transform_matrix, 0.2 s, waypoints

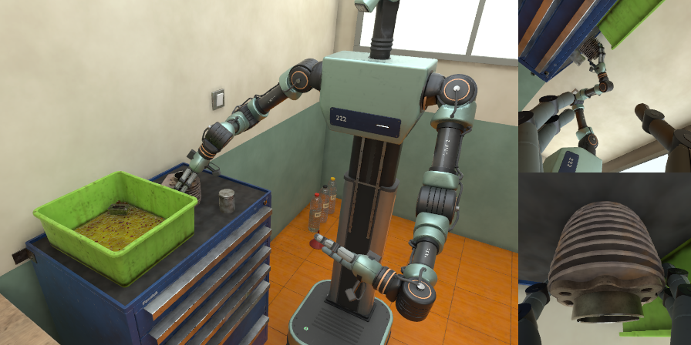R 439 -520 1036, 27 -53 -80, 89 45 0, 118, tips 0 -64 145, 12 74 146, -12 67 146. L 530 62 1083, -17 -98 11, 68 -4 73, 74, tips 0 46 146, 12 -45 146, -12 -45 147. Camera 1225 307 1651, -75 -48 -46, -54 84 1
right matrix: -0.366 0.891 0.268 0.439 0.714 0.454 -0.533 -0.520 -0.597 -0.003 -0.803 1.036; gripper: 0.118; thumb: 0.000 -0.064 0.145; index: 0.012 0.074 0.146; middle: -0.012 0.067 0.146
left matrix: 0.708 0.685 -0.171 0.530 -0.196 -0.041 -0.980 0.062 -0.678 0.727 0.105 1.083; gripper: 0.074; thumb: 0.000 0.046 0.146; index: 0.012 -0.045 0.146; middle: -0.012 -0.045 0.147

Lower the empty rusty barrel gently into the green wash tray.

right matrix: -0.365 0.891 0.270 0.439 0.714 0.454 -0.533 -0.519 -0.597 -0.002 -0.802 1.037; gripper: 0.098; thumb: 0.000 -0.027 0.147; index: 0.012 0.040 0.153; middle: -0.012 0.033 0.149
left matrix: 0.708 0.685 -0.171 0.530 -0.196 -0.041 -0.980 0.062 -0.678 0.728 0.105 1.083
